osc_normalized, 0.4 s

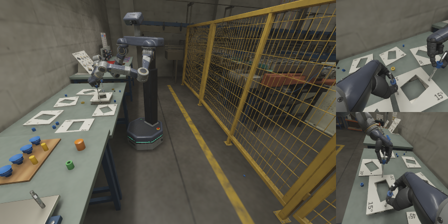R 439 -109 975, -15 40 -91, 94 35 0, 5, tips 16 32 124, 17 57 126, 7 45 63, -10 43 56, -22 42 51. L 545 22 975, -27 -32 -91, -77 64 0, 4, tips 15 -32 124, 16 -58 126, 7 -45 62, -10 -43 56, -22 -42 51. Base. Camera 1022 1231 1380, -68 -55 -49, -64 76 4

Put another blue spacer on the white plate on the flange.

[-0.002, -0.003, -0.414, 0.000, 0.000, 0.000, 1.00, -0.002, 0.002, -0.001, -0.006, 0.002, -0.006, 0.000, 0.000, -0.006, 0.000, 0.000, 0.000, 0.000, 0.000, 0.000, 0.003, 0.003, -0.416, 0.000, 0.000, 0.000, 1.00, 0.007, 0.005, -0.001, 0.000, 0.000, 0.000, 0.000, 0.000, 0.000, 0.000, 0.000, 0.000, 0.000, 0.000, 0.000, 0.000, 0.000, 0.000]
